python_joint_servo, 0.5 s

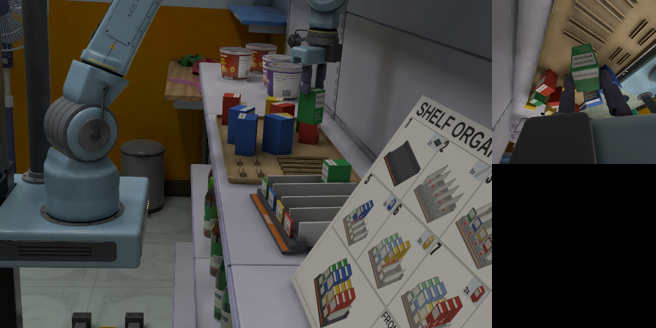R joints -34 23 -33 93 -10 81 24, 542 83 168, 0 0 -100, -75 -66 0, 34. Torso joints 541. Base. Camera 251 -1193 413, 11 94 -31, 99 -10 6
arm.servo_j([-0.590, 0.397, -0.580, 1.617, -0.175, 1.413, 0.411])
arm.gripper.move(0.034)
torso.move(0.541)
base.move(0.000, 0.000, 0.000)

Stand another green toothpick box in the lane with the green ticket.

arm.servo_j([-0.610, 0.364, -0.874, 1.746, -0.096, 1.390, 1.018])
arm.gripper.move(0.033)
